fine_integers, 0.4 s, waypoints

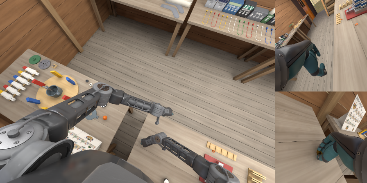R 123 -101 17, 0 1 -100, -74 67 1, 12, tips 15 31 124, 24 57 126, 7 59 126, -10 40 66. L 391 -139 157, 0 0 -100, -50 86 0, 18, tips 17 -24 107, 17 -70 108, 6 -43 74, -10 -40 66. Base. Camera 208 24 995, 30 15 -94, 44 -90 0
12250,-10130,1676,-12719,28702,104,1249,1525,3054,12439,2414,5668,12565,658,5939,12556,-980,4046,6641,39146,-13857,15679,8159,-30322,49,1799,1738,-2376,10657,1719,-7007,10788,604,-4343,7414,-975,-4031,6571,0,0,0

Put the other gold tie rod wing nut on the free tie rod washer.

12269,-10149,1658,-12717,28702,98,0,1613,3824,12234,2296,5534,12448,561,5516,12348,-980,4046,6341,39135,-13864,15681,8158,-30322,50,1789,1802,-2399,10741,1717,-7012,10784,606,-4344,7357,-976,-4008,6558,0,-6,0
